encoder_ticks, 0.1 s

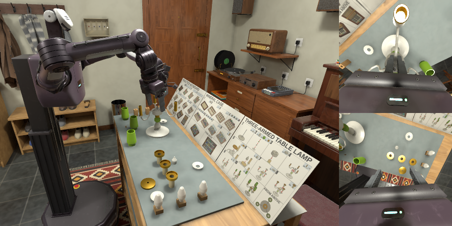R joints 144 55 -132 89 -82 29 87, 529 -362 370, 18 11 -98, 53 -85 0, 80. L joints 109 -5 -127 54 -68 37 121, 601 13 205, 0 1 -100, -49 -87 -1, 10. Torso joints 758. Base. Camera 450 -1202 714, 15 90 -41, 99 -16 1
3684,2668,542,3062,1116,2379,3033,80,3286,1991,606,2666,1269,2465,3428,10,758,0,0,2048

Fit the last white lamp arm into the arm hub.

3685,2669,542,3063,1116,2378,3033,80,3279,1993,606,2668,1271,2458,3429,0,758,0,0,2048
